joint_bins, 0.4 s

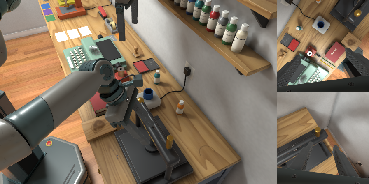R joints 92 18 -95 95 -119 76 -104, 735 -4 344, 52 6 -85, 10 -99 0, 58. L joints -36 127 35 112 -65 73 -139, 524 382 442, 0 0 -100, 0 -100 0, 128. Torso joints 886. Camera 837 -371 943, -23 64 -74, 94 34 0

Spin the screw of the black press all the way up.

122 121 124 119 106 117 133 115 128 128 128 128 128 128 128 255 128
